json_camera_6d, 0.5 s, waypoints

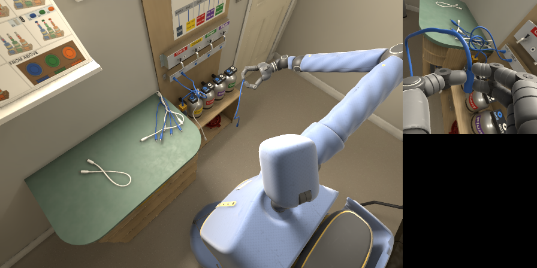R 260 -331 1250, -89 37 25, -37 -93 6, 7, tips 0 -16 158, 15 12 160, -15 14 160. Base. Camera 1950, 5 -48 -88
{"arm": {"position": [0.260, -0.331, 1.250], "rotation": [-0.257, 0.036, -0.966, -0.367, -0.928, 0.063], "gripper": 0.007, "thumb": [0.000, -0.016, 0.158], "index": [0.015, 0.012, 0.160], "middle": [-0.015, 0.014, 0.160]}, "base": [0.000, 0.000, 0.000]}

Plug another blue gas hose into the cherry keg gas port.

{"arm": {"position": [0.242, -0.334, 1.381], "rotation": [-0.371, -0.246, -0.896, -0.059, -0.956, 0.287], "gripper": 0.000, "thumb": [0.000, -0.001, 0.148], "index": [0.015, -0.002, 0.152], "middle": [-0.015, -0.001, 0.152]}, "base": [0.000, 0.000, 0.000]}
